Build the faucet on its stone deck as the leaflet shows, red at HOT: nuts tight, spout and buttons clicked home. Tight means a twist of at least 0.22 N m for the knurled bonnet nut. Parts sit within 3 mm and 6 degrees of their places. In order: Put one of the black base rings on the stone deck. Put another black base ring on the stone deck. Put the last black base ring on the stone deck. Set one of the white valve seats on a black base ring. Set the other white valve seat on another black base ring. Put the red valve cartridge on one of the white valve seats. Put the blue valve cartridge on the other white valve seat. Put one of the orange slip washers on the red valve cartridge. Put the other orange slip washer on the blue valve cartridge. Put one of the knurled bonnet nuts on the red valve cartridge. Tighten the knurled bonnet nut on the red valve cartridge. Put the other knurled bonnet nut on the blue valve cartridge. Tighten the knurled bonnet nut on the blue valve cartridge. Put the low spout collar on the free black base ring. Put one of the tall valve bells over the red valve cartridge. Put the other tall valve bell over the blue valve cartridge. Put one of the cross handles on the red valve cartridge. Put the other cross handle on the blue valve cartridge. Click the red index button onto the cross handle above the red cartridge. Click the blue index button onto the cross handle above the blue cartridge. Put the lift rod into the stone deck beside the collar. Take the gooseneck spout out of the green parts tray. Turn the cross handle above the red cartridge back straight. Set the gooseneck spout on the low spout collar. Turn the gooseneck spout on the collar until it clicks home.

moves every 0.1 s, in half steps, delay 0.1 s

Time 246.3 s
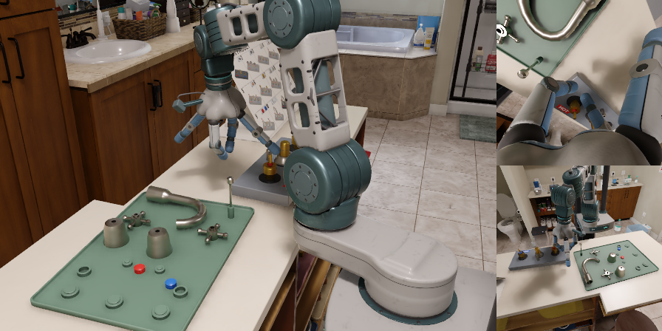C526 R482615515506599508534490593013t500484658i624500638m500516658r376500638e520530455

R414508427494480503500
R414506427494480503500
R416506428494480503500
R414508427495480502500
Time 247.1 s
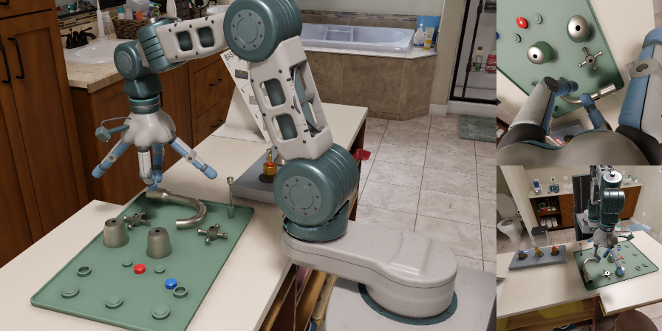C526 R446619483502600502506498600013t500484658i624500638m500516658r376500638e504532445

R422516434496484503500
R436524446498488504500
R453528461498492504500
R474530477
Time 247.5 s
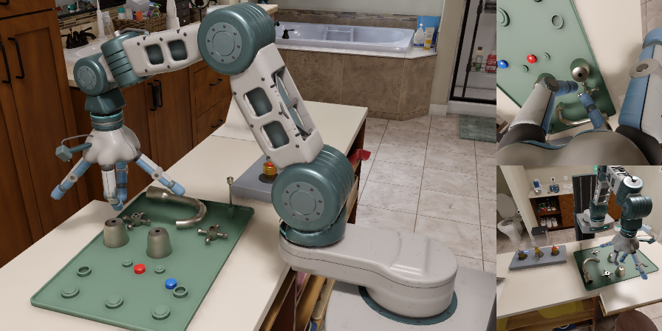C526 R431623470501600501497500600013t500484658i624500638m500516658r376500638e494536442

R489526492499498502500
R498514499
R500504500
hold
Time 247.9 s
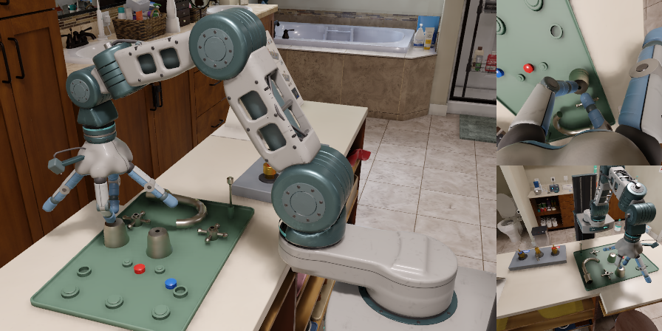C526 R428627468500600500495500600013t500484658i624500638m500516658r376500638e491538441

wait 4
Rt500492500m500508500
Rt500480500m500520500
Rt500480500m500521500
Rt500485500
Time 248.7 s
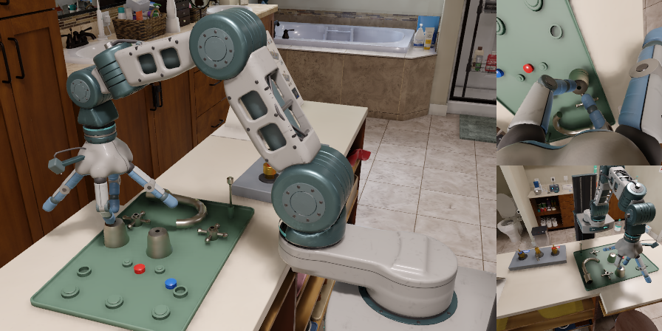C526 R428627468500600500495500600027t500476658i624500638m500523658r376500638e491538441

hold
hold
hold
hold
R502504501
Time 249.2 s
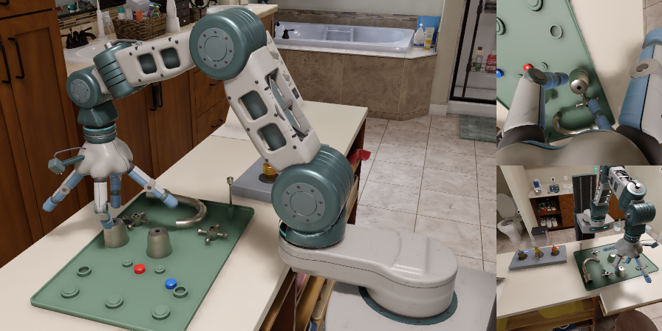C526 R428627468500600500495500600057t500461658i624500638m500538658r376500638e491538441

R501514503
R503526504
R502536501
R502538501
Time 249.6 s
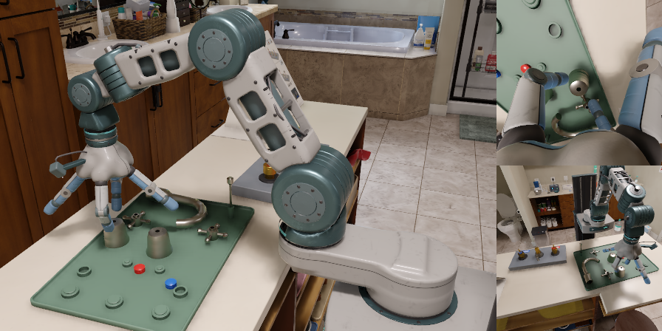C526 R428630468500600500495500600058t500461658i624500638m500538658r376500638e490539442

R500530500
R500522500
hold
hold
